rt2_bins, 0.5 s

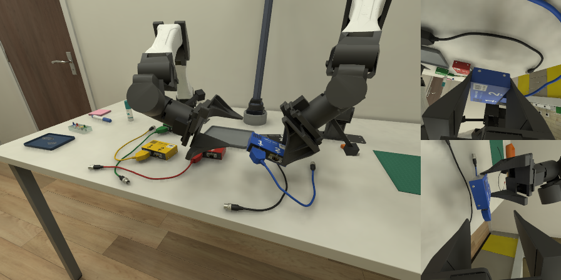R 440 16 943, -13 92 -38, -6 38 92, 75. L 397 145 879, 7 -70 -71, 99 12 -2, 60. Camera 868 135 1138, -83 -34 -44, -36 93 -2

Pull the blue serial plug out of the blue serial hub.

0 148 157 101 134 129 123 133 128 128 128 128 128 128 87
